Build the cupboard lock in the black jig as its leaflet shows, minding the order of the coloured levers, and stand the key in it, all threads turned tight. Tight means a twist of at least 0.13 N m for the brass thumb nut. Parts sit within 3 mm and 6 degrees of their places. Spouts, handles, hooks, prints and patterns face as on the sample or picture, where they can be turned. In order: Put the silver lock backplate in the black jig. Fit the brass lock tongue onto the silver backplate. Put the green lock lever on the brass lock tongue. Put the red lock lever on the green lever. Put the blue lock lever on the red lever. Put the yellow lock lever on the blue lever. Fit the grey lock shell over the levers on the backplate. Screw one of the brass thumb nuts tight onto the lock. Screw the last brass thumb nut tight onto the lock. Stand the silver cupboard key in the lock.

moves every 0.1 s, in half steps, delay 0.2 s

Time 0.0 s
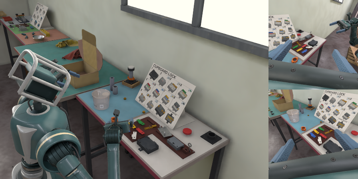C528 R487689519509532594598478498110e482733424 L414673596592516464462512408110e342735603

hold
B505500500
B517500500
B532500500
B545500500
B554500500
B556500500
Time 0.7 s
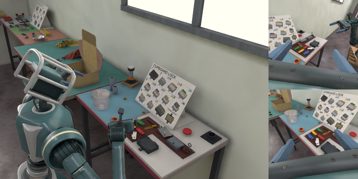C528 R495689524510532594598478498110e487733428 L421673601592516464462512408110e348735606

B552500499
B543500499
B529500500
B513500500
hold
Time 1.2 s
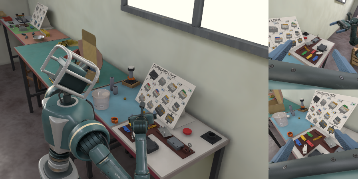C528 R518690538509532594598478498110e510733442 L445673615592516464462512408110e371735621

hold
hold
hold
hold
hold
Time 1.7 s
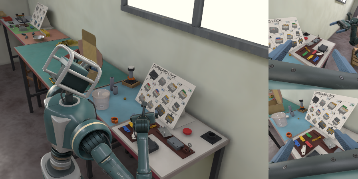C528 R519689538510532594598478497110e513733443 L445673615592516464462512408110e374735623

R505506506498498501465
R514516516495496502500
R527530532492492506500
R539542544489490509500
R552554558483486512500
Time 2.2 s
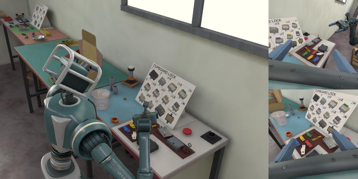C528 R521692541507534594598479500094e514733444 L445673615592516464462512408110e374735623

R561564567481482511500
R565570572481480511500e526494567
R564570570481482511500e524492575
R564572570483482510500
R561574569484482509500
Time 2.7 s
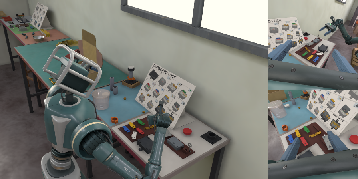C528 R536708557489548587598491518075e519732457 L445673615592516464462512408110e374735623

R557578564485484507500
R551580556489486505500
R538580542
R526574528498498501500
R515556513
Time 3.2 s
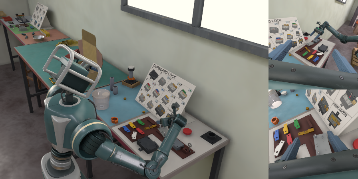C528 R551728574472557577594501533075e524728476 L445673615592516464462512408110e374735623

R507538506
R503520501
hold
hold
hold
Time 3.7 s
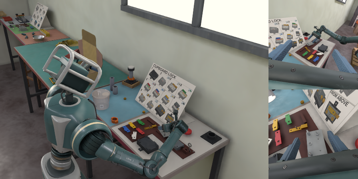C528 R553739577472557577594501533075e523730479 L445673615592516464462512408110e374735623

hold
R497508503
R497520508
R498528510499498498500
R499530507
R499528503e489512505
R500524500
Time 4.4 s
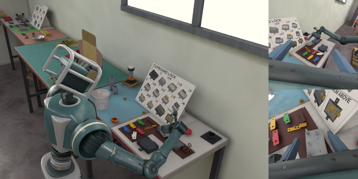C528 R553743578472558577594501534075e522731480 L445673615592516464462512408110e374735623

R500512500
hold
hold
R500500500500500500478
hold
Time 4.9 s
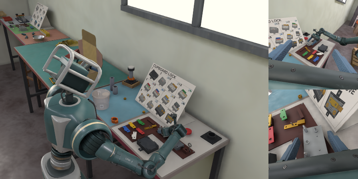C528 R553748578472558577594500534075e520732481 L445673615592516464462512408110e374735622

hold
hold
hold
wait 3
R499490498
R497476497
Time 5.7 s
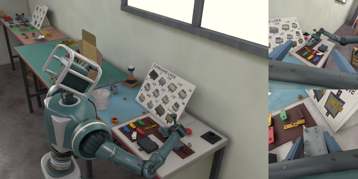C528 R553748578472558577594500534058e520732481 L445673615592516464462512408110e374735622

R489460490500498500500
R479450477500494500500
R462454458500488500500
R445466439501484502500
R432482425501480502500
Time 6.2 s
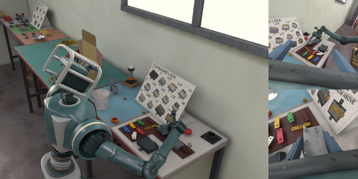C528 R549739575470558576593500537058e522731478 L445673615592516464462512408110e374735622

R425492420500476500500e478522435
R424500422500476500500
R432506430501480502500
R447516445501484502500
R463522462500488500500
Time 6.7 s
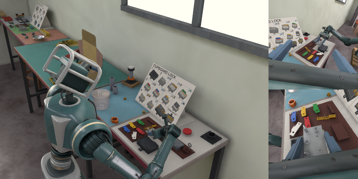C528 R531736555457558569585500553058e518735462 L445673615592516464462512408110e374735622

R479524478
R491524489500496500500
R496516495
hold
hold
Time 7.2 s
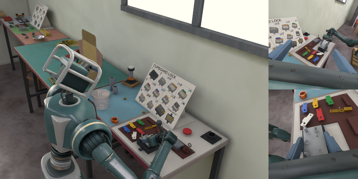C528 R524741548451558566581500559058e513738453 L445673615592516464462512408110e374735622

hold
R503504501
R503510501
R500514500
R500514500
R500514500
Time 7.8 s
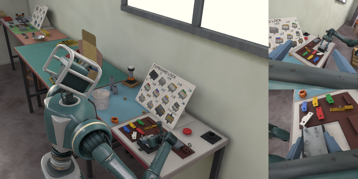C528 R524743548451558566581500559058e513738453 L445673615592516464462512408110e374735622

R500510500
R500506500
hold
hold
R500500500500500500510
R500500500500500500507
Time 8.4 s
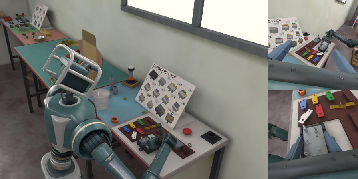C528 R524745548451558566580500559058e512739453 L445673615592516464462512408110e374735622

hold
hold
R500494500
R500484500
R502470505500502500500
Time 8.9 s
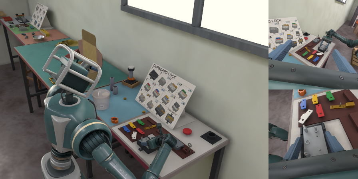C528 R524745548451558566580501559065e512739453 L445673615592516464462512408110e374735622

R503458516500504500500
R504456533500506500500
R508464551497508499500
R513476573497512499535e520496565
R515486594497516499500e515496579
